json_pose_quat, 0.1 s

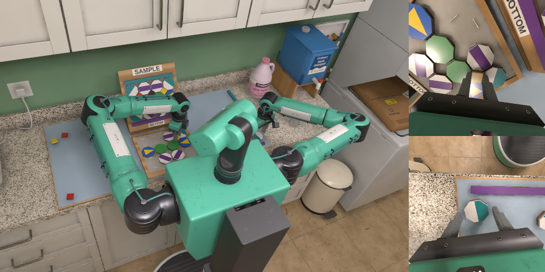R 454 -445 43, 0 0 -100, -21 98 0, 68. L 551 -55 56, 0 0 -100, 71 -70 0, 24. Base. Camera -412 373 1207, 59 -35 -73, -41 -91 11
{"right": {"position": [0.454, -0.445, 0.043], "rotation": [0.001, 0.104, -0.995, 0.000], "gripper": 0.068}, "left": {"position": [0.551, -0.055, 0.056], "rotation": [0.000, -0.922, -0.386, -0.001], "gripper": 0.024}, "base": [0.000, 0.000, 0.000]}

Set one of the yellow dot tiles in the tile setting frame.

{"right": {"position": [0.454, -0.446, 0.034], "rotation": [0.000, 0.104, -0.995, 0.000]}, "left": {"position": [0.551, -0.054, 0.050], "gripper": 0.015}}
